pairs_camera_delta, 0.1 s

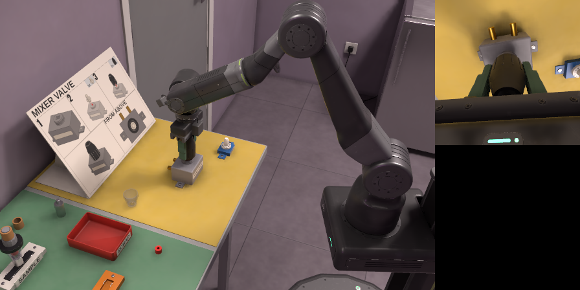R -90 16 1374, -3 78 62, 44 -55 71, 46. Camera 965, 2 -78 -62

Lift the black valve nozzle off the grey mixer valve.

position x=+1 y=-25 z=-25 rotation rx=-0.1 ry=+0.8 rz=+0.6 grip=-10
